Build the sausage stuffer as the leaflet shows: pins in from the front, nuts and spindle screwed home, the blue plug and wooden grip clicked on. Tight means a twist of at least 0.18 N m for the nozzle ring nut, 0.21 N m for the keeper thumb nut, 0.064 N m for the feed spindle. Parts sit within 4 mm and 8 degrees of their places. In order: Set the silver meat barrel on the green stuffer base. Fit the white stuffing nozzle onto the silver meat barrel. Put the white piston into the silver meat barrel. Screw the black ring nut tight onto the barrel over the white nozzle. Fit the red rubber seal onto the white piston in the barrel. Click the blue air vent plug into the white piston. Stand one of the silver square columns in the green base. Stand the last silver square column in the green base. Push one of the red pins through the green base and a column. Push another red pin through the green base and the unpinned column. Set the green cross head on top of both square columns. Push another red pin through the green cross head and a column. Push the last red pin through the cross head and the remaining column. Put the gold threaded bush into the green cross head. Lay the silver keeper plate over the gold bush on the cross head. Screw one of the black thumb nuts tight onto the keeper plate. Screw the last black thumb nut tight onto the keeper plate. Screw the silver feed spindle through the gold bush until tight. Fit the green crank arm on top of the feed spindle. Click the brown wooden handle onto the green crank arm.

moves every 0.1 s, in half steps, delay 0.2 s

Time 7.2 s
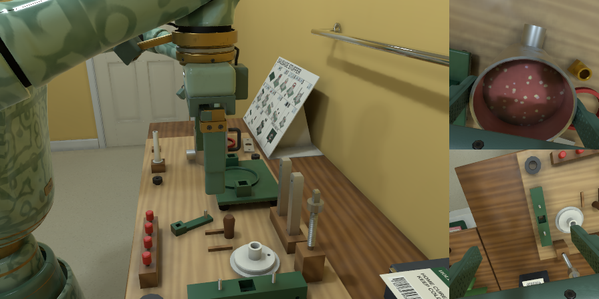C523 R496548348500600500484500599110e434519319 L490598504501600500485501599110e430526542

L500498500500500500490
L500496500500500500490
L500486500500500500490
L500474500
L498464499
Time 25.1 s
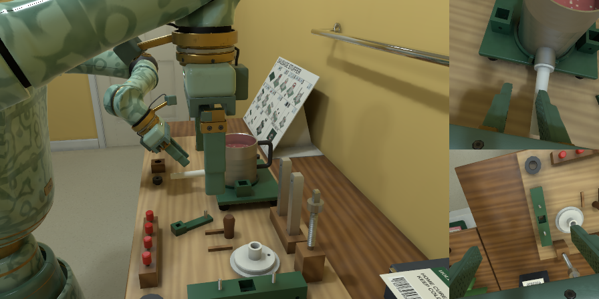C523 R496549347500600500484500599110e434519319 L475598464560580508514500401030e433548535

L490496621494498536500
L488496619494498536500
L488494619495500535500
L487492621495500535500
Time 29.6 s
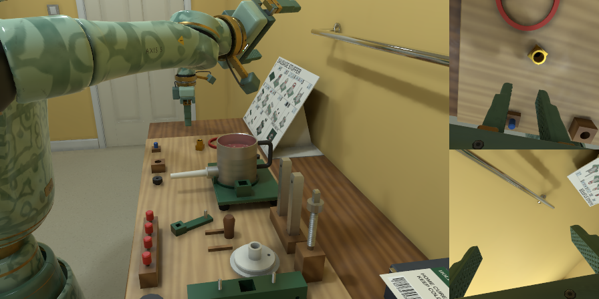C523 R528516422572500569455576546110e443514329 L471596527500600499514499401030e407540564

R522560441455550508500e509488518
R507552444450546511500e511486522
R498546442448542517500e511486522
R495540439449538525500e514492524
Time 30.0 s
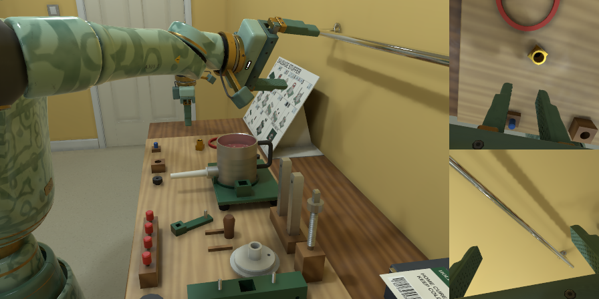C523 R535529410592518534469588537110e445513332 L471596527500600499514499401030e407540564

R493538435452532533500e515500523
R490540436459526541500e516506521
R487542440464520548500e517514517
R476544450470512553500e518516519
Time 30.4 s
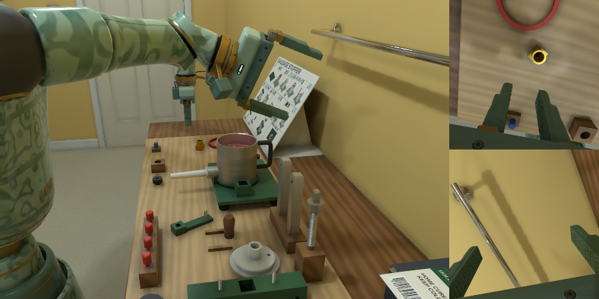C523 R534538396590543500457589513110e447512335 L471596527500600499514499401030e407540564

R469544462475502557500e514520514
R463538473480492556500e513516513
R458536479483486556500e513520513
R456530488486480553500e511520512
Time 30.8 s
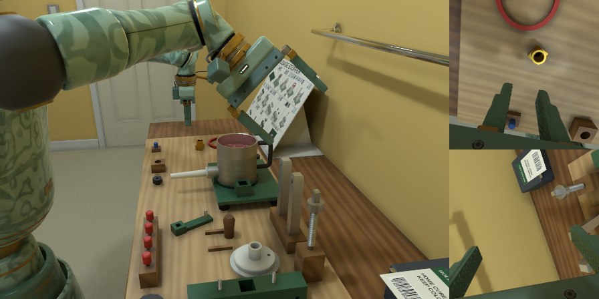C523 R529547387567573483426567499110e450516338 L471596527500600499514499401030e407540563

R457522493492476548500e510516510
R458518497496472546500e507514508
R462512500499470540500e508514509
R465510502502470535500e510514510
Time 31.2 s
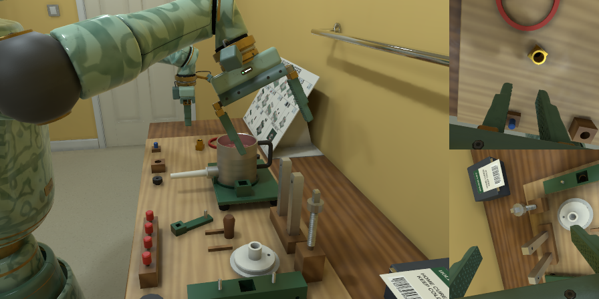C523 R520553384538591485408535480110e452520340 L471596527500600499514499401030e407540564

R469506503503470531500e507514508
R473502501504472527500e505510507
R475502503505474522500e507508508
R480502502505478519500e503510505
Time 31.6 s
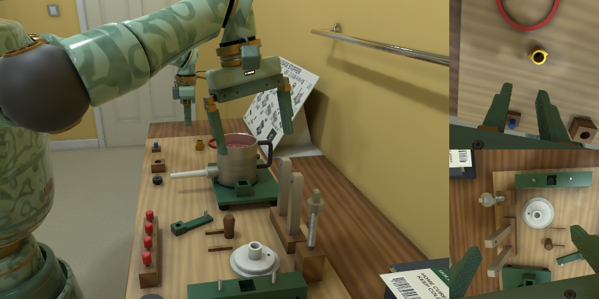C523 R513555385518598492409514461110e453522341 L471596527500600499514499401030e407540564

R485500503506480515500e505508507
R487500503506484512500
R492498501504488508500
R493498499503494505500
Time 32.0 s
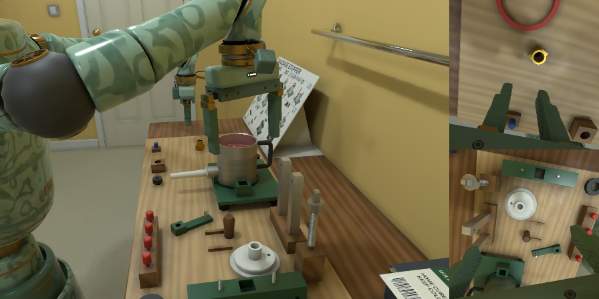C523 R509556386504600498417502444110e454525343 L471596527500600499514499401030e407540563

hold
R498500499500500500500
hold
hold
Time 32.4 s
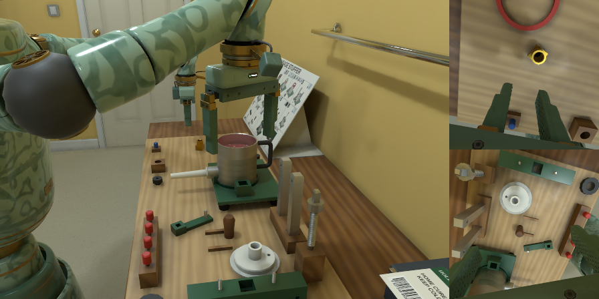C523 R508556386500600500420500441110e454524343 L471596527500600499514499401030e407540563

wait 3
R499496502
hold
hold
R498500499
hold
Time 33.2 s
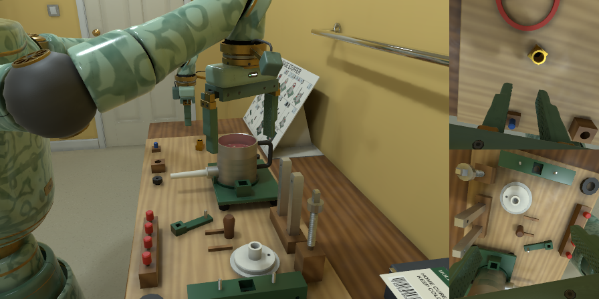C523 R508556386500600500420500441110e454524343 L471596527500600499514499401030e407540563

R498502499500500500460
R501516498500498500460
R506538499500498500460
R511572499500500500480
R515598497
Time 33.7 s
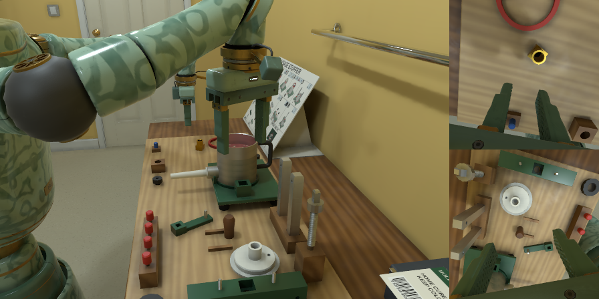C523 R508560386500600500420500440056e455527343 L471596527500600499514499401030e407540563

R518610497
R517610498
R514604499
R513590497501500498500
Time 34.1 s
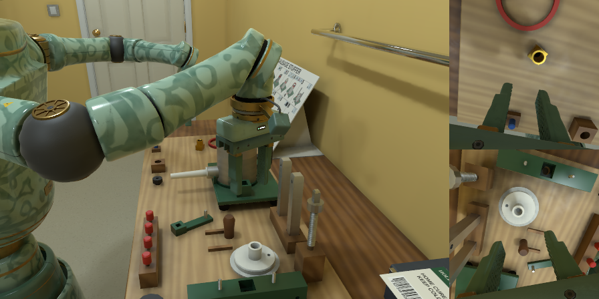C523 R512583385500600500420500440050e455541343 L471596527500600499514499401030e407540563

R507568498
R503550500e496536505
R500530500
R500518500
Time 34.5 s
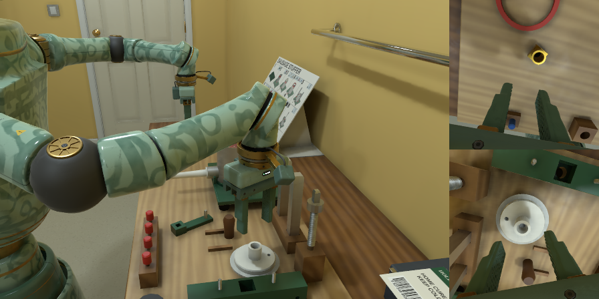C523 R514598385500600500420500440050e454549345 L471596527500600499514499401030e407540563

hold
hold
hold
R499516502500496500500
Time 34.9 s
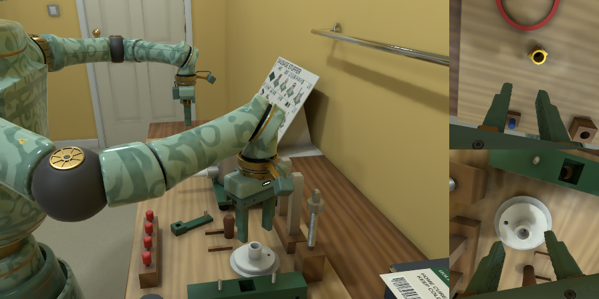C523 R515601385500600500420501440050e454553345 L471596527500600499514499401030e407540564

R500534503501492498500
R502538501
R500532500
R498530499
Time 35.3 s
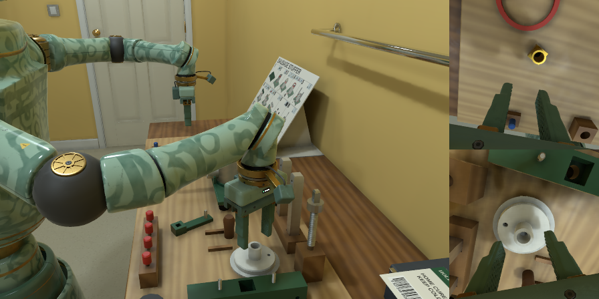C523 R515606385501600501422501437050e454555346 L471596527500600499514499401030e407540564

R498528499
R500520500
R499510502
R497504500
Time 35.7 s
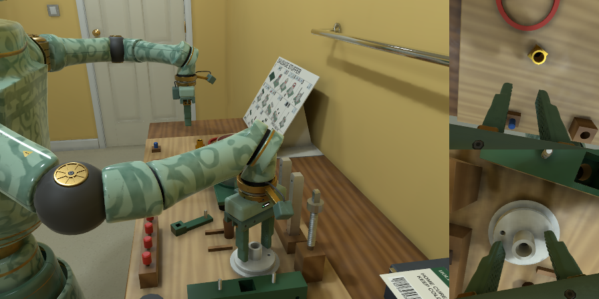C523 R515612385501600501422501437050e453558346 L471596527500600499514499401030e407540564

hold
hold
R500500500500500500460
R500500500500500500460
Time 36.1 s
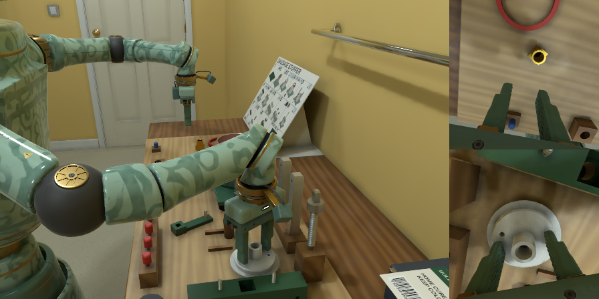C523 R515613385501600501422501437050e453559347 L471596527500600499514499401030e407540564

R500498500500500500468
hold
R498496499
R498486499
R498476499
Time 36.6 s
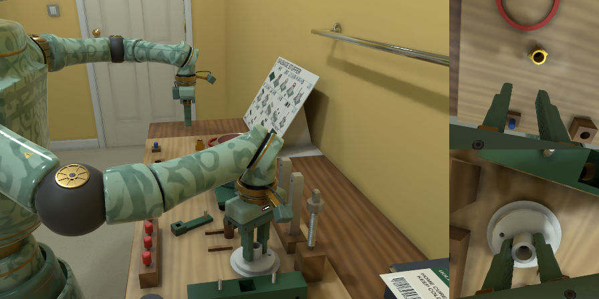C523 R515613385501600501422501437026e453559347 L471596527500600499514499401030e407540564

R500470500
R499468502
R500474500
R498484499
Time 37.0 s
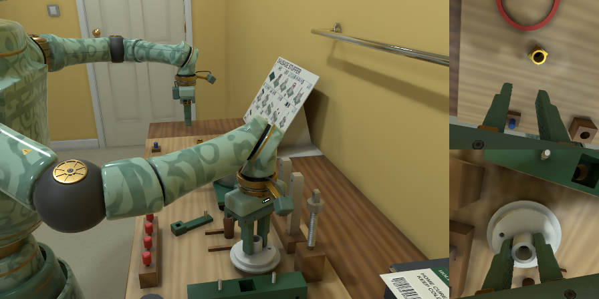C523 R515608385501600501422501437026e453557346 L471596527500600499514499401030e407540564

hold
hold
hold
R497484513500508500500
R496468530500518500500
